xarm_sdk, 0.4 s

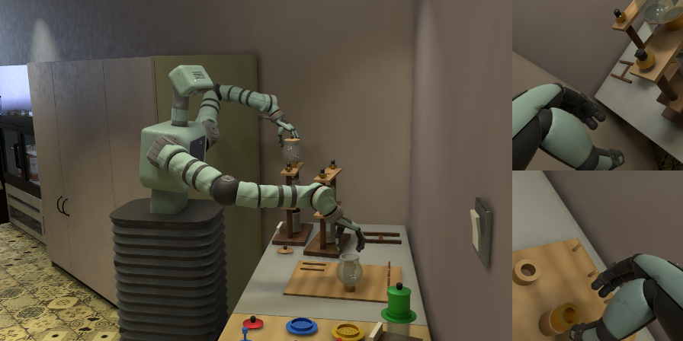R 682 -268 109, 0 0 -100, 96 27 0, 46, tips 13 10 105, 18 68 105, 4 69 105. L 397 360 345, -1 0 -100, -97 25 0, 38, tips 13 -14 105, 18 -64 105, 3 -64 105. Base. Camera 736 -1928 697, -20 96 -20, 98 20 -3
right.set_servo_cartesian([681.8, -268.2, 108.9, 180.0, 0.0, 105.7])
right.set_gripper_position(483)
right.move_thumb(12.5, 10.1, 104.7)
right.move_index(17.7, 68.4, 105.1)
right.move_middle(3.6, 68.5, 105.3)
left.set_servo_cartesian([396.6, 359.8, 344.5, 179.7, -0.2, -104.6])
left.set_gripper_position(398)
left.move_thumb(12.9, -14.0, 104.7)
left.move_index(18.1, -64.4, 105.2)
left.move_middle(3.2, -64.3, 105.0)
base.move(0.0, 0.0, 0.0)

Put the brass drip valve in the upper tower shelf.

right.set_servo_cartesian([682.3, -267.6, 94.9, 179.8, 0.0, 104.9])
right.set_gripper_position(486)
right.move_thumb(12.5, 10.4, 104.1)
right.move_middle(3.8, 69.1, 105.2)
left.set_servo_cartesian([396.3, 360.1, 344.4, 179.7, -0.2, -104.6])
left.move_thumb(13.0, -13.7, 104.7)
left.move_index(18.1, -64.5, 105.2)
left.move_middle(3.2, -63.5, 105.0)
base.move(0.1, 0.0, 0.0)
